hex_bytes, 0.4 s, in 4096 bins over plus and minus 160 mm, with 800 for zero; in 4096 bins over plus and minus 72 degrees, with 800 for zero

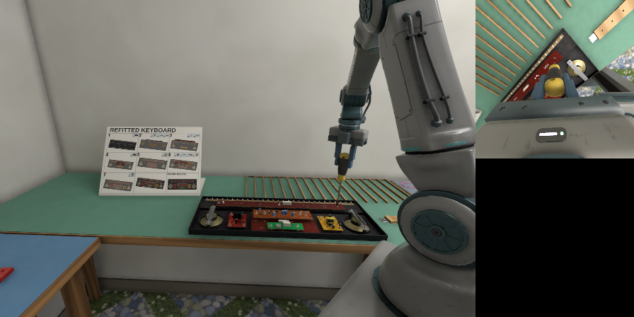R 367 255 752, 0 100 1, 72 0 -70, 32. Base. Camera 445, 0 30 95, 100 -1 0

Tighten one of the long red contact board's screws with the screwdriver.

8027EF8017FB7FEC46CBC800800800
